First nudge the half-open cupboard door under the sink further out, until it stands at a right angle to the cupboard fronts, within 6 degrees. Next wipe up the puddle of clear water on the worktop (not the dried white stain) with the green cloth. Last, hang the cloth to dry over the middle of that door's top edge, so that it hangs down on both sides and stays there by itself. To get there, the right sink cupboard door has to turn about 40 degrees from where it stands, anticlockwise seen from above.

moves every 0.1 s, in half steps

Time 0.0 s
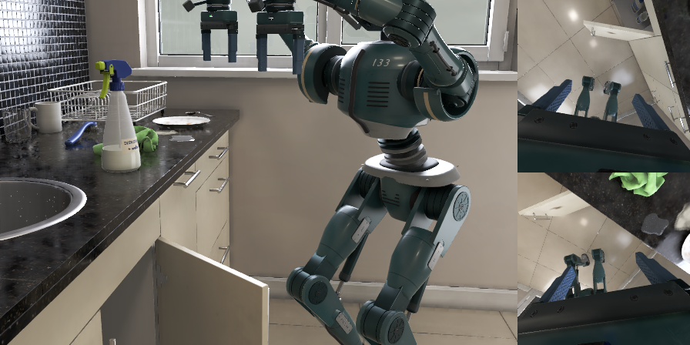C514 R473517642499600500437500578110e501470711 L511520574500600501438499578110e576492546

L500500500500500500460
R493504505499502502500 L498510495500500500460
R481512511498506504500e483520516 L494524486499500502460e510496494
R466520519497512505500e469538525 L489544474499498502460e520490492
R451528527495516509500e468544531 L485560463498498504460e518500487
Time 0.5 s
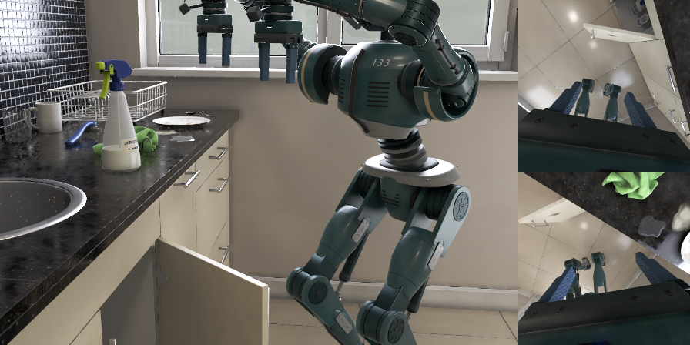C514 R468520645496600498442499582110e498474714 L509527570499600500437499578074e578492545

R443532532495520511500e479538532 L481576454497498505460e512524477
R442534531495520511500 L478586446497498505460e507538472
R439536532494520512500 L476592445497498505460
R438534534495520513500 L476592445497496505460
R440534534495520513500 L478590446497496505460
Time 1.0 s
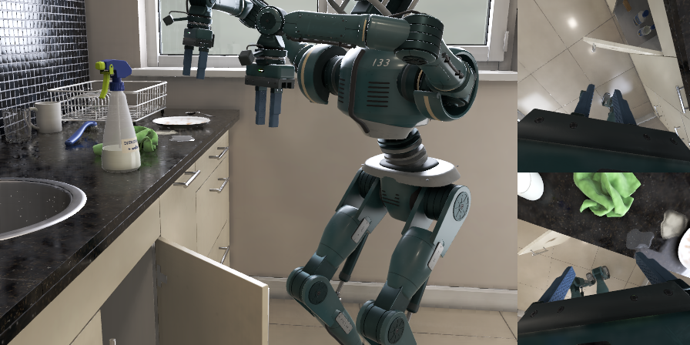C514 R452529654485599495458498591110e494482722 L504550556494600497436498576029e579501539

R441534533494520512500 L479590444496496507466
R442534531495520511500 L477590444496498507500
R443532532495520511500 L476590445496498507500
R452526527495516509500 L476592445495498504500
R465520520496512507500 L478590446495496504500
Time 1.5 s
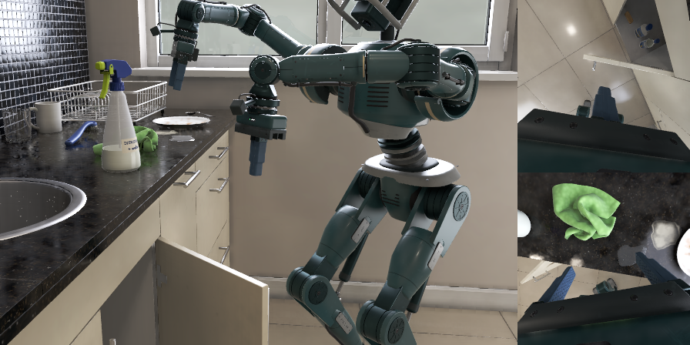C514 R437537662475597493474500597110e493488727 L498575541490599494434498575000e578514535

R478512511499508506500 L478590446496496507500
R491504504 L477590444496498507500
L476592445496498507500
R500500500 L477592448497498505500
L481592454497498505500
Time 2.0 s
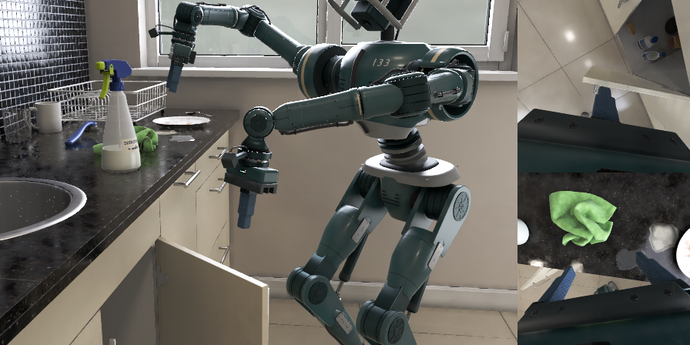C514 R436538663473596494477500597110e492489728 L492599527485598491432496573000e575528536

L483590462497498505500
L485588472
L489588478498498504500
L491586487
L495582493
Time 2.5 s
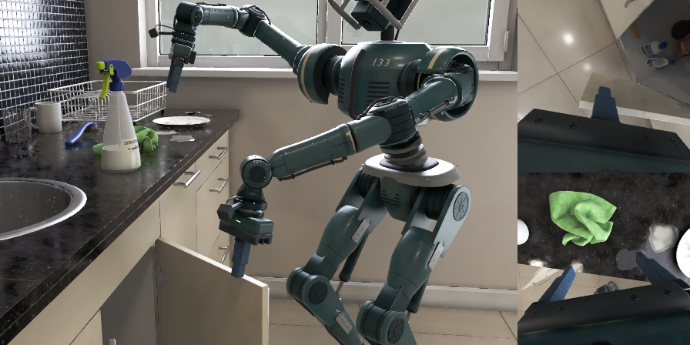C514 R436538663473596494477500597110e492489728 L489623521483598490431495572000e569543542

L496568498
L498550499
L498528499
L499512502
hold
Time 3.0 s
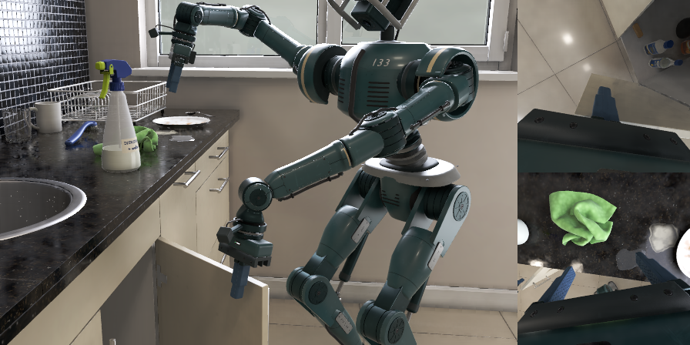C514 R436538663473596494477500597110e492489728 L489632521482598490431495572000e566550547

L500500500
hold
hold
L506500505
L517500515
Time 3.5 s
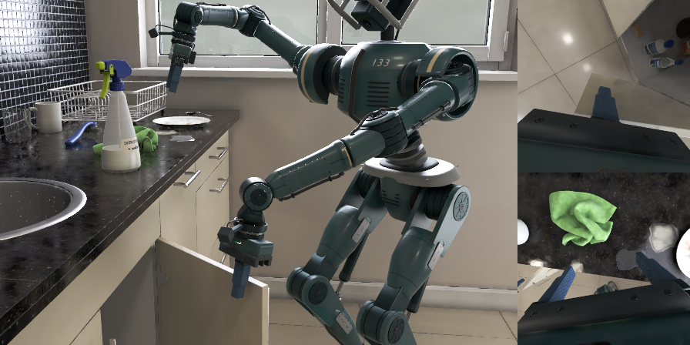C514 R436538663473596494477500597110e492489728 L490632522482598490431495572000e566550547

L530500524500498500500
L538500535500496500500
L544500541500496500500
L546502546503496499500
L544502545503494499500
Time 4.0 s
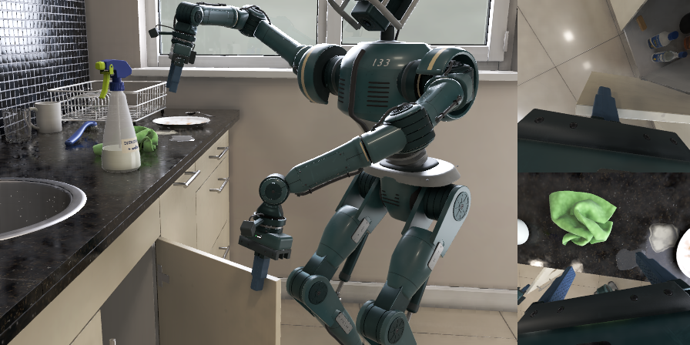C514 R436538663473596494477500597110e492489728 L500632532482598490429495570000e577545536

L542502546503494499500
L541502548503494499500
L539500547501494498500
L538500549501494498500
L535502551503494499500
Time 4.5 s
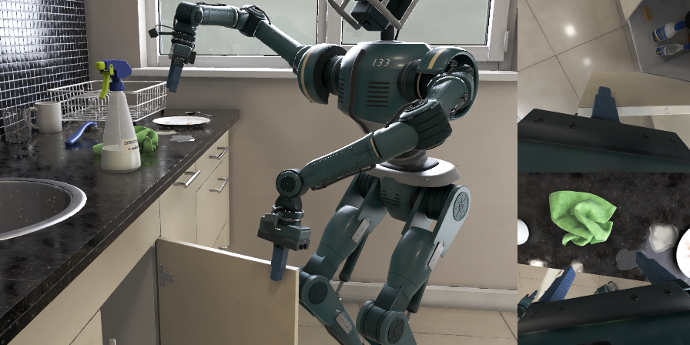C514 R436538663473596494477500597110e492489728 L511632544483598490425494566000e584543532

L534502553503494499500
L531502554503494499500e504494497
L529500553500494500500
L526500554500494500500
L523500552503494499500
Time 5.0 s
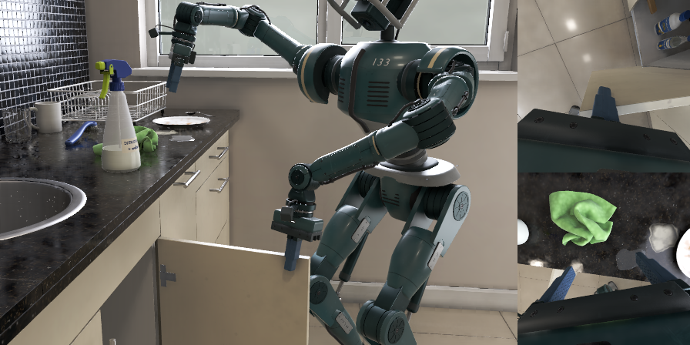C514 R436538663473596494477500597110e492489728 L519632559484598490421493561000e585542531

L519500550503496499500
L518500545503496499500
L515502541500496500500
L512502538500496500500
L510500534
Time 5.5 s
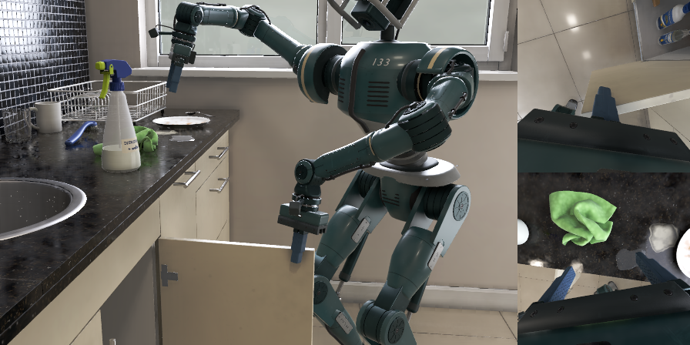C514 R436538663473596494477500597110e492489728 L523632570485598490419493558000e584544532

L507500530503498499500
L506500523
L506500519500498500500
L505500516500498500500
L503500513
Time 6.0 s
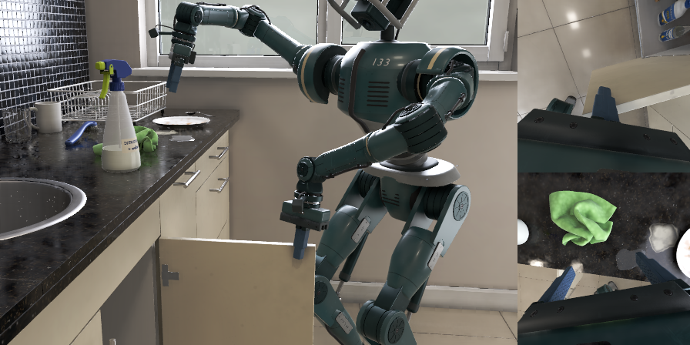C514 R436538663473596494477500597110e492489728 L524632575485598491418493557000e582545533

hold
hold
R497500501500500500460 L501498498
R487508500499502497460 L500484496
R472516502499504497460 L499464493
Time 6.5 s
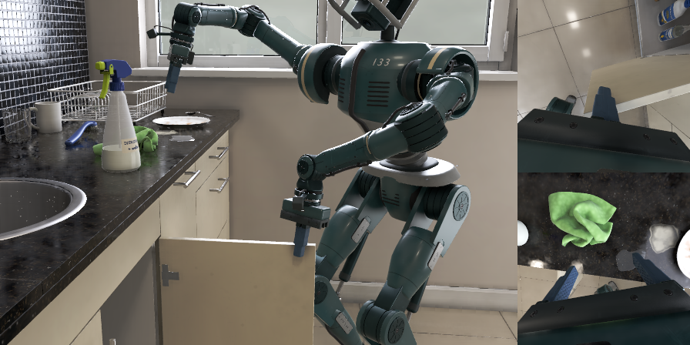C514 R434539663474596494478500597095e492489728 L524630575485598491418493557000e582544533

R454528501500506496460 L499442488
R440536503501508494465 L503424481499502502500
R428544501501510494500 L513412471496508503500
R419548501501510494500 L528410463494516504500
R416550502499510493500 L541420454493524505500
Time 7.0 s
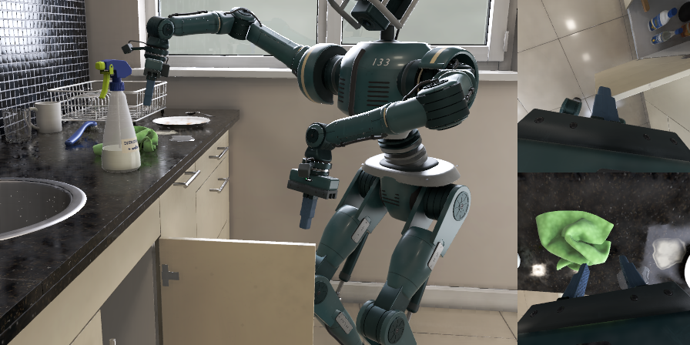C514 R416549663480598496485501599056e484491716 L528608568481598489423492564000e590532528

R418550503499510493500 L550432449492530507500
R424554504500510496500 L556440448490534506500e605454475
R434558502499508497500 L558442448489534508500
R452564502499506497500 L558442448489534508500
R466564501501504498500 L558442448489534508500
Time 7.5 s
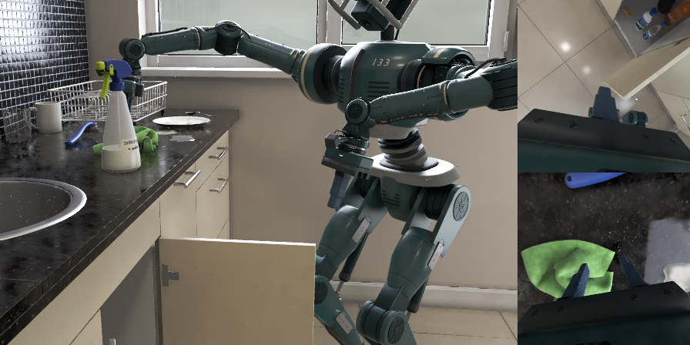C514 R399565664485599497493502600056e475502700 L543592554470595488447494585000e618522523

R479562501 L556442448491534509500
R488558501 L555444449491532509500
R496548500 L552448455490530506500
R498536499 L545454460491528504500
R500520500 L533466470494520504500
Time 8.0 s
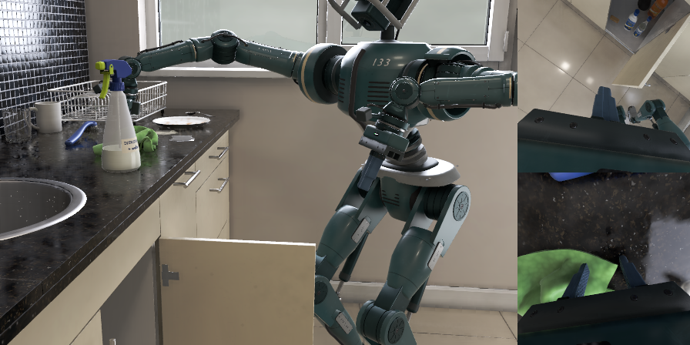C514 R397576663484599497493502600055e472509697 L557578542460591490472499596000e649523529

L523478478496514503500
L510488489497508501500
hold
hold
hold
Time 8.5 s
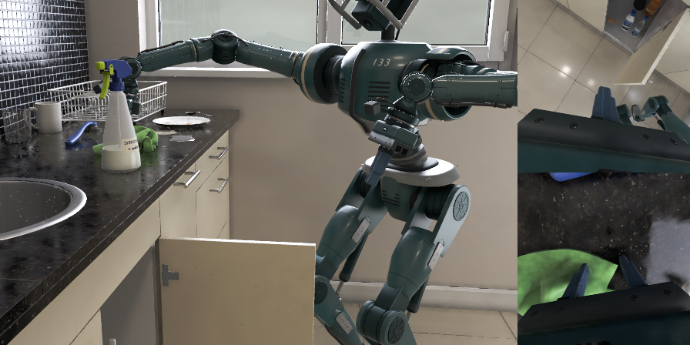C514 R397576663484599496493503600055e472509697 L559576540459591490476500597000e655525532

hold
hold
L496502498
hold
hold
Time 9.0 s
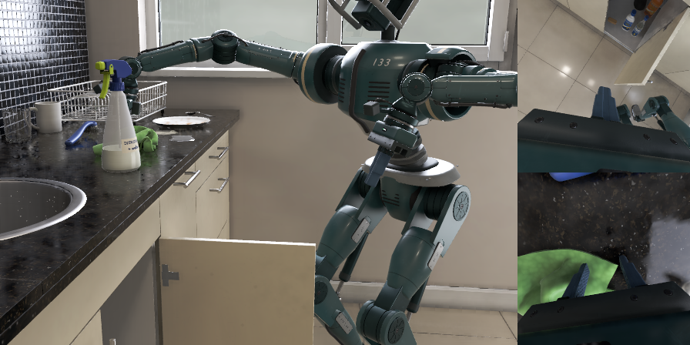C514 R397576663484599496493503600055e472509697 L559576540459591490476500597000e655525531

hold
R499512502503500499493
R499510502
R501508503
R502508505503500499493
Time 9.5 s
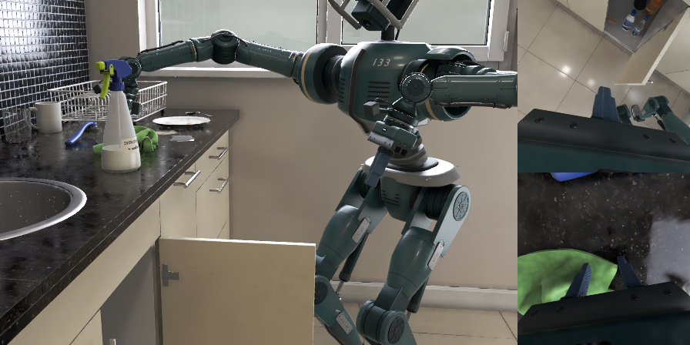C514 R397576663484599496493503600044e472509697 L559576540459591490476500597000e655525531

hold
R500508504503500499493
hold
R500508504503500499493
hold
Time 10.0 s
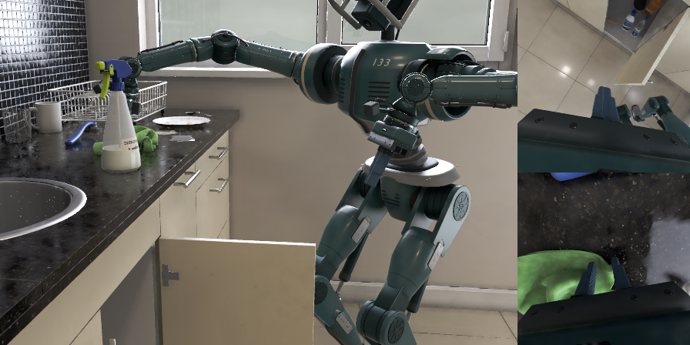C514 R397576663484599496493503600028e472509697 L559576540459591490476500597000e655525531

R500508504503502499493
hold
R500508504503500499493
hold
R500508504503500499494
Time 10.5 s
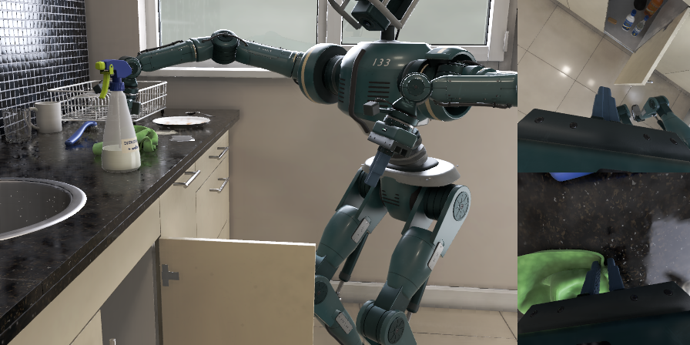C514 R397576663484599496493502600011e472509697 L559576540459591490476500597000e655525531

hold
R500508504503500499497
hold
hold
hold
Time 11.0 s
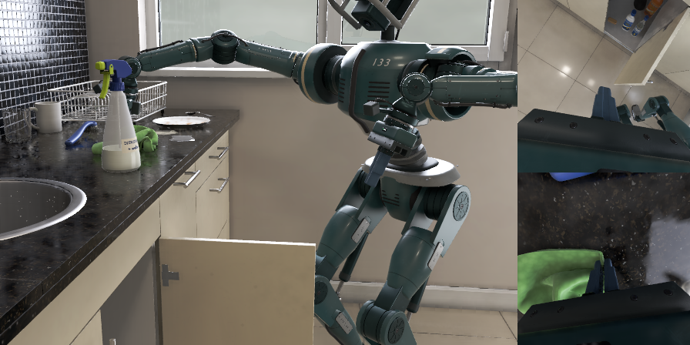C514 R397576663484599497493502600005e472509697 L559576540459591490476500597000e655525531

R501508503501500498497
hold
hold
R501508503502500501504
Re500494496
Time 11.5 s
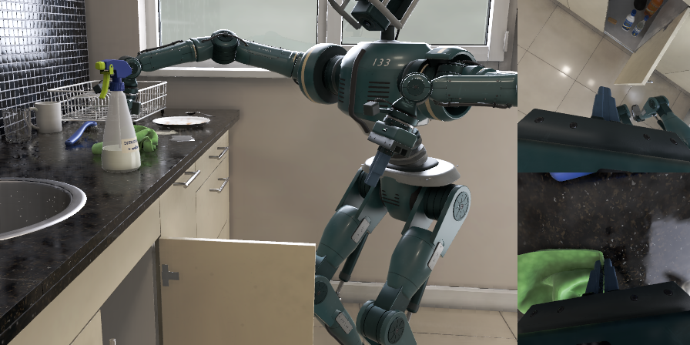C514 R397576663484599497493502600004e472509697 L559576540459591490476500597000e655525531

R501508503501500498500
R503504504e503490490
R505490507e505482498
R510470512
R517440515
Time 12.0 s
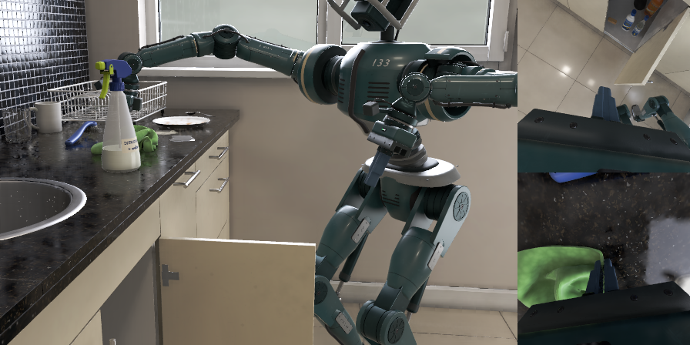C514 R398572665485599497493502600004e473505697 L558576540459591490476500597000e655525531

R523418521
R527404523
R533402528
R540408536500502500500
R549416550502504501500
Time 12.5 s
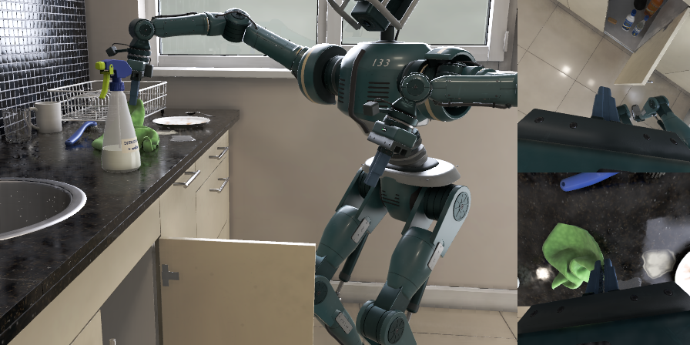C514 R407547673484599497494502600004e481493708 L558576540459591490476500597000e655525531

R559434561503506499500
R565456571503506499500e552478583
R570480578503508499500
R573498582503508499500
R573512582504508497500e555526591
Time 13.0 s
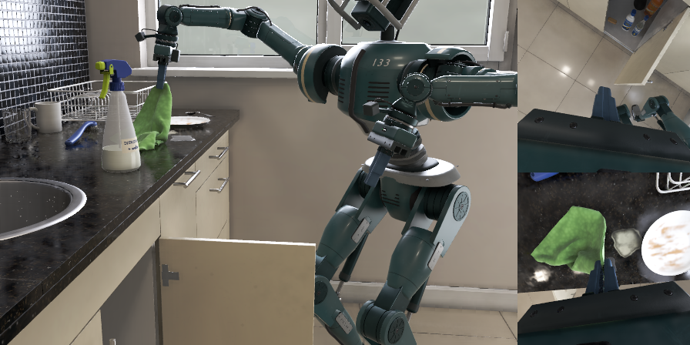C514 R425540693483599500500500600004e495490732 L558576540459591490476500597000e655525531

R569520580504510497500e559526579
R568522577504510500500e566520569
R569522576504510500500e570514560
R566526569504508497500e568506548
R558534559503508495500e559500534
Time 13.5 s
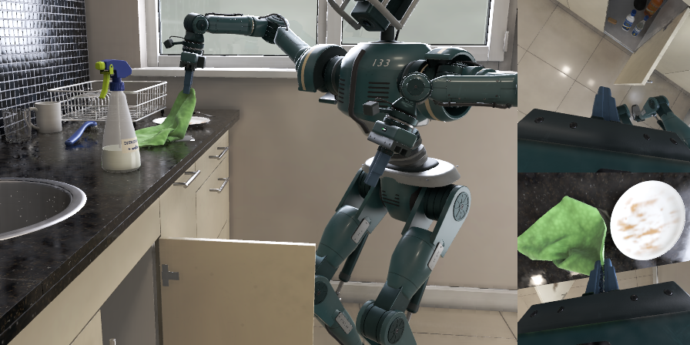C514 R442546712483599504508498600004e512495750 L558576540459591490476500597000e655525531

R540548532501506489500e529502517
R524560501498506486500
R507570472497504485500
R497574458495502484500
R494572459497500485500
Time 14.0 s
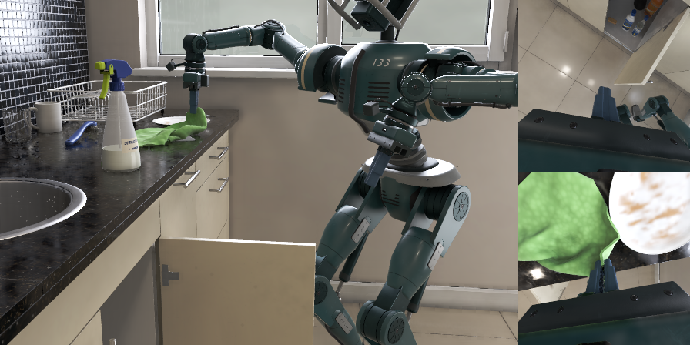C514 R446563708497600501511499599004e510500751 L558576540459591490476500597000e655525531

R493568470496500489500
R496556482
R499542493
R501524498500500500500 L500500500
hold
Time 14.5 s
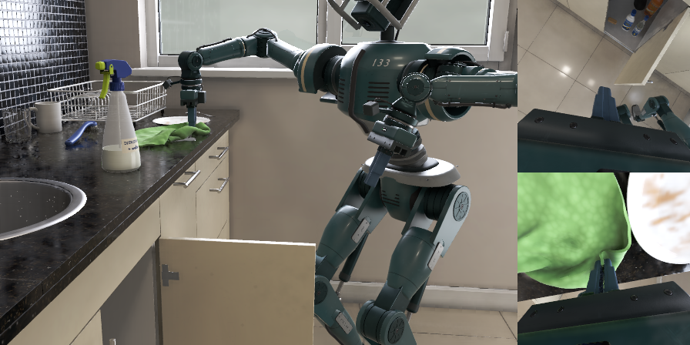C514 R445574705500600500511500599004e504507750 L558576540459591490476500597000e655525531

hold
hold
R500500491
R499504475
R501506458
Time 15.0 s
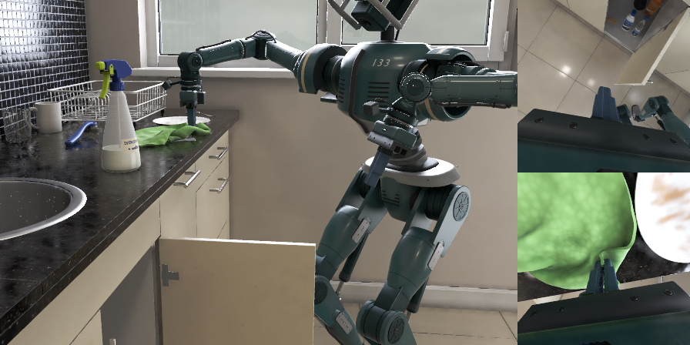C514 R445575701500600501511499599004e502509750 L558576540459591490476500597000e655525531

R500506446
R500506442
R499508444
R499506444
R499506444
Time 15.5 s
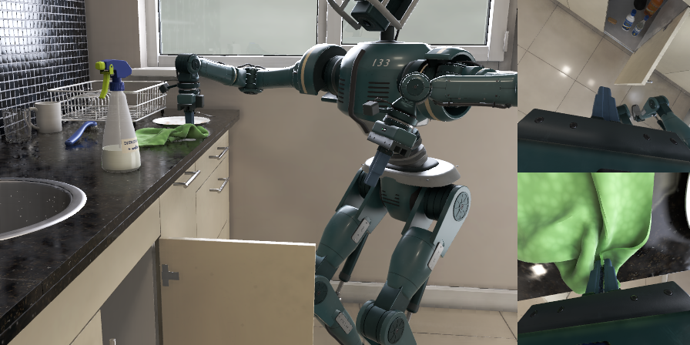C514 R445575687500600500511500599004e493538744 L558576540459591490476500597000e655525531

R500504437
R502506438
R492506444
R478506455
R468508475
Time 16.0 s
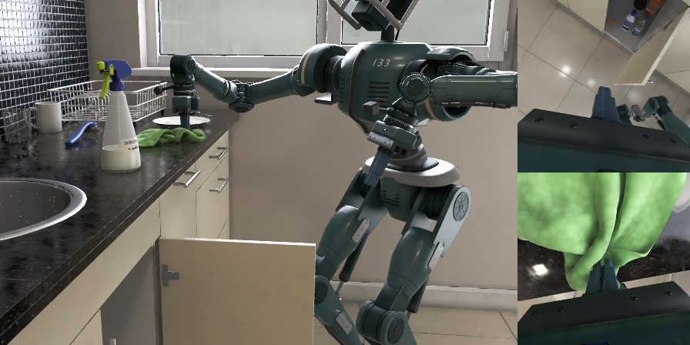C514 R443576673500600501511499599004e484551729 L559576540459591490476500597000e655525531

R468506506
R474506534
R484506553
R494506560
R500506563
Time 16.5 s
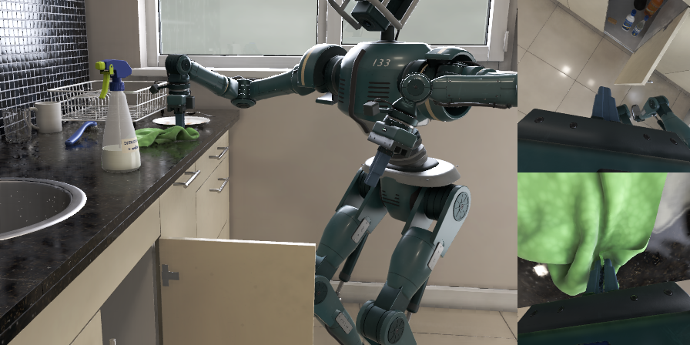C514 R439576683500600500511500599004e486548733 L559576540459591490476500597000e655525531

R500506563
R500506563
R501506561
R498506557
R486504545
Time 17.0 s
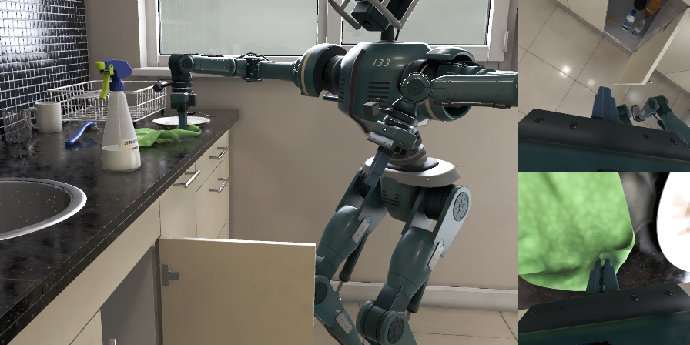C514 R439576698500600501511499599004e495529747 L559576540459591490476500597000e655525531

R469504520
R462506492
R466506465
R479506449
R490506441
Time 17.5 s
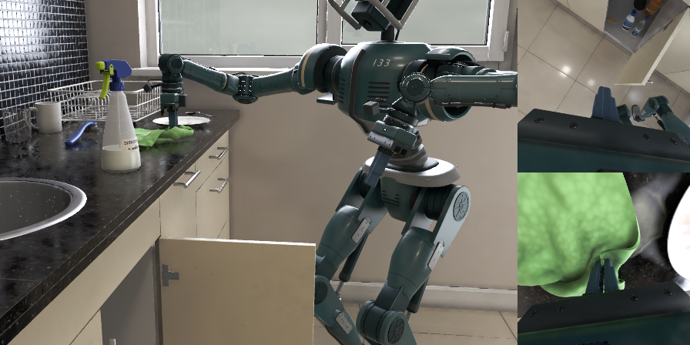C514 R432576692500600501511499599004e488545737 L558576540459591490476500597000e655525531

R497508440
R500508439
R499506439
R499508439
R500508442
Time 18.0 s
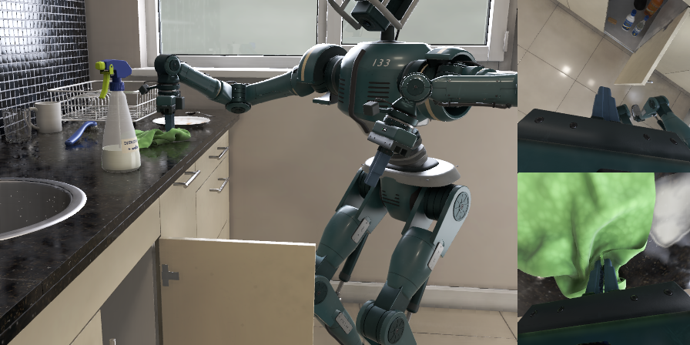C514 R432576677500600501511499599004e482552725 L559576540459591490476500597000e655525531

R501508449
R499506462
R499506479
hold
hold
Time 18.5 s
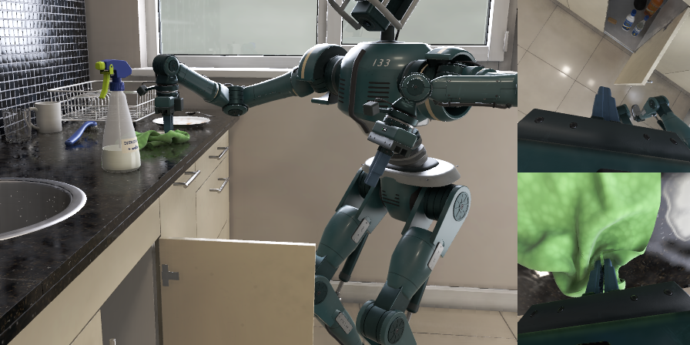C514 R432576671500600501511499599004e479553719 L559576540459591490476500597000e655525531

Re500490509
hold
R503500495
R506486488e495480502
R512464477e488458501
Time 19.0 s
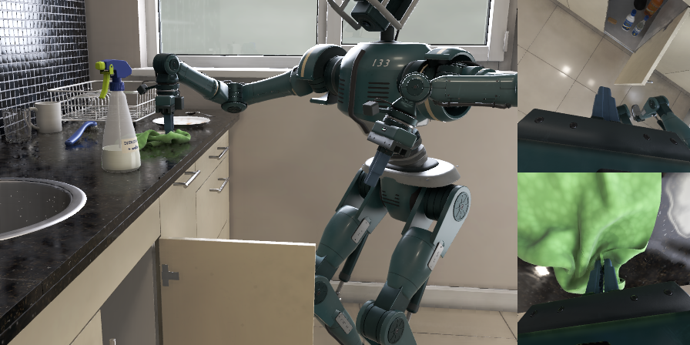C514 R433574669500600501511499599004e479550720 L558576540459591490476500597000e655525531

R516440468e482438495
R523428455e482432491
R527422447e480428478
R533422438498500499500e482430473
R537426431497500501500e482438464
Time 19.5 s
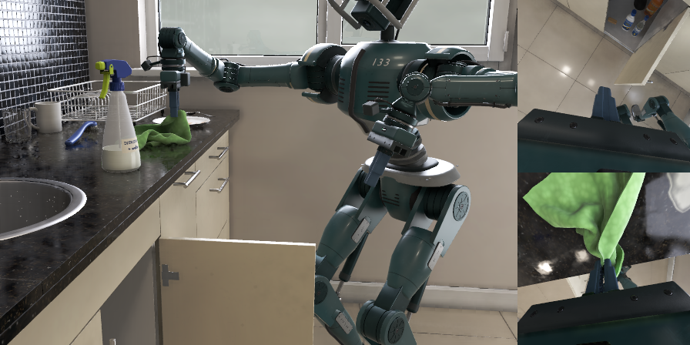C514 R440554655500600500511500599004e474533715 L558576540459591490476500597000e655525531

R538434425496500500500e484446456 Le499500502
R541442420496500500500e485454445
R543450414495500502500e490456445
R547458412495500502500e495446448
R548468410493500501500e499444450
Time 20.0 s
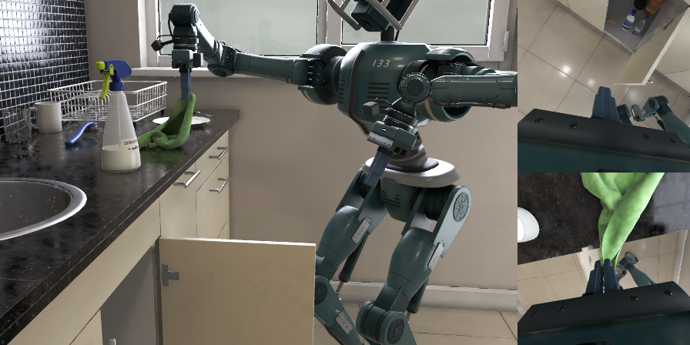C514 R451541633499600496511504599004e471519702 L558576540459591490476500597000e655525531

R550474406493500501500e503442450
R550484406493500501500e505452446
R548486406490500502500e505466437
R549488404490500502500
R549488404492500503500
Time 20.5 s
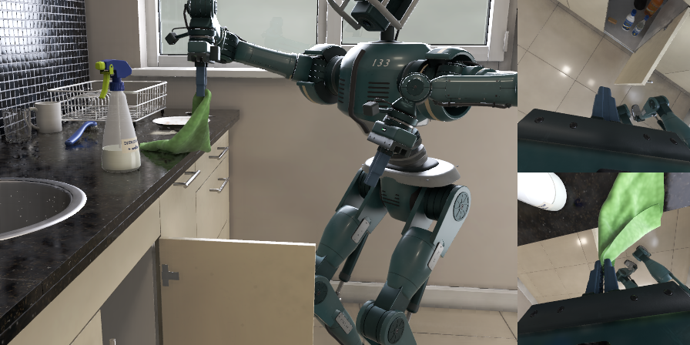C514 R464536608497599490511511599004e472508686 L558576540459591490476500597000e655525531

R550490406492500503500
R548490410492500503500
R543490416493500501500
R539492423493500501500
R534494432493500501500e520486447
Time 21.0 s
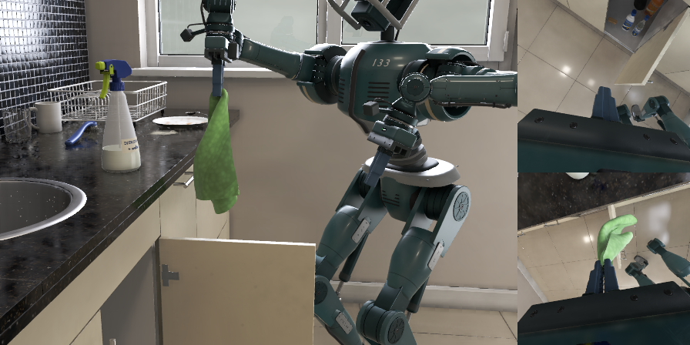C514 R476534586496599484510516598004e476506667 L558576540459591490476500597000e655525531

R531492439493502501500
R526492448495500502500
R524496458495500502500
R517496466
R514496473
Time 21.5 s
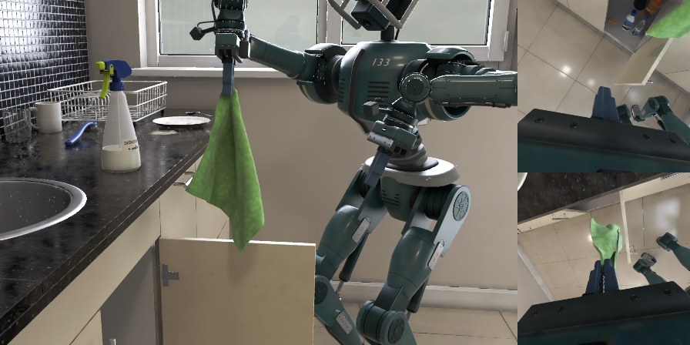C514 R482533574495598480511520597004e481504656 L558576540459591490476500597000e655525531

R509498482
R504498493497500501500
hold
R500500500
hold
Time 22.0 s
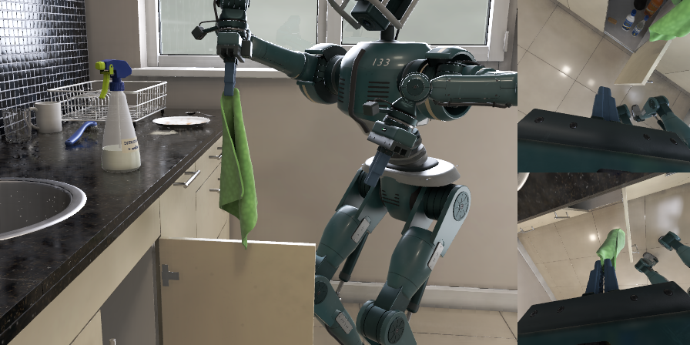C514 R483532573495598479511521597004e482503655 L558576540459591490476500597000e655525531

hold
hold
hold
hold
R499516502
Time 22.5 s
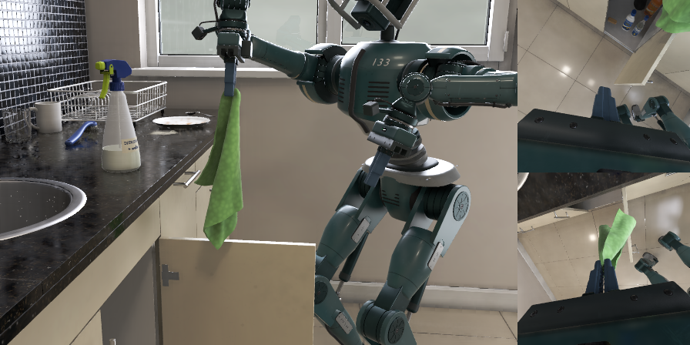C514 R483532572495598480511521597004e482504654 L558576540459591490476500597000e655525531

R501536503
R500560504
R502576505e482536513
R502590505e482538518
R502596505
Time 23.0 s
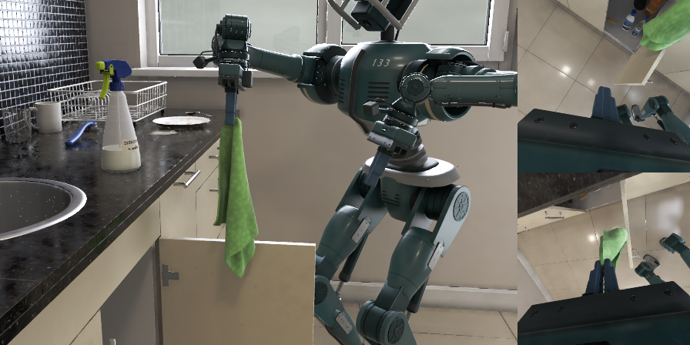C514 R483552574494598480511521597004e478511658 L558576540459591490476500597000e655525531

R502596505
R502596505
R502596510
R502590519e488540519
R505576538e485532535
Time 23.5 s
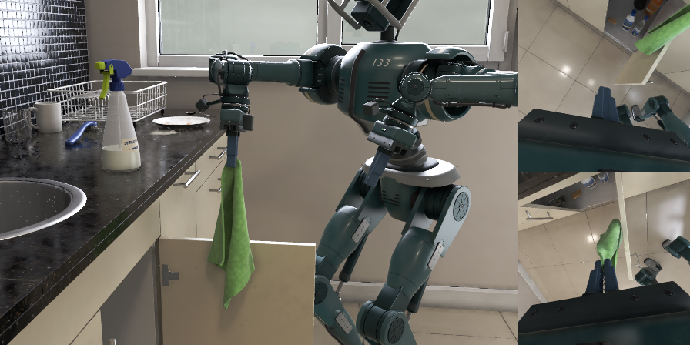C514 R484576577494598480511521597004e475524661 L558576540459591490476500597000e655525531

R507560557e481526551
R508544572e481520564
R508536578497500501500e482514571
R508530581
R509528583496500503500
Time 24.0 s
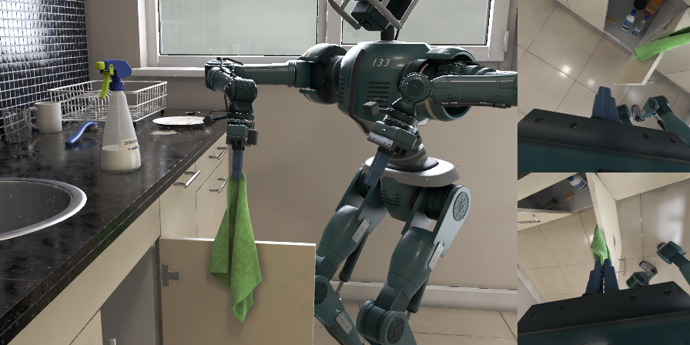C514 R486587596493597478510523597004e470529679 L558576540459591490476500597000e655525531

R510532581495500502500
R509538579495500502500
R508546572495500502500
R509554567496500503500
R508564560496500503500
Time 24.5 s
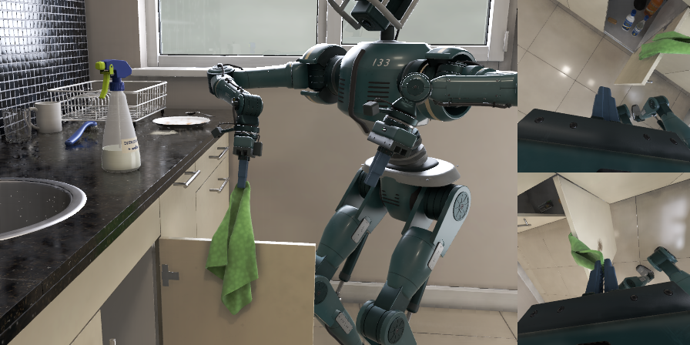C514 R488599616491596473510528596004e470534699 L558576540459591490476500597000e655525531

R507570553494500504500e513526549
R505576543494500504500e512526542
R505578534495500502500e512532529
R503584524495500502500e512536517
R502586514494500504500e510538507
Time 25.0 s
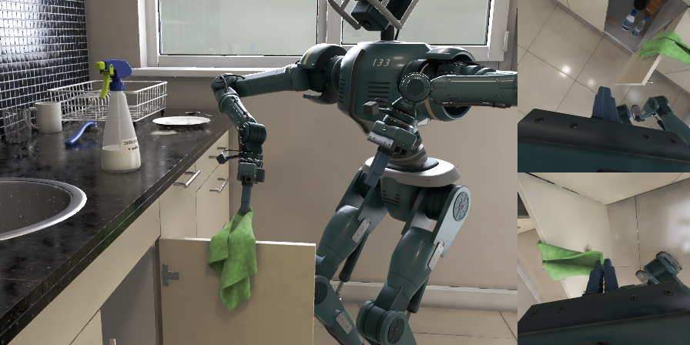C514 R489621625488594469509533594004e473543709 L558576540459591490476500597000e655525531

R502584505494500504500e508540497
R501578498495500502500e507540490
R499562497e505532489
R499542497497502501500e505522491
R501520498
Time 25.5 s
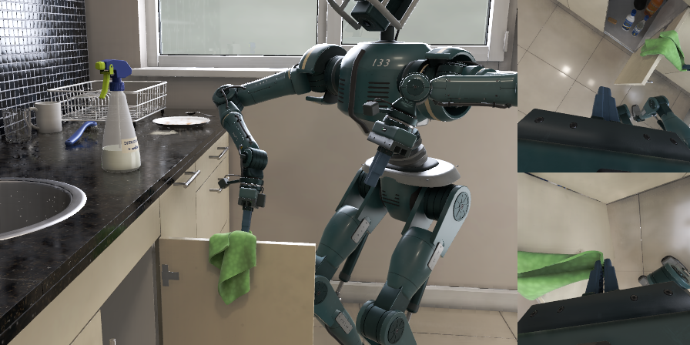C514 R489637625487593465509536593004e475551707 L558576540459591490476500597000e655525531

R500506500
hold
hold
hold
hold
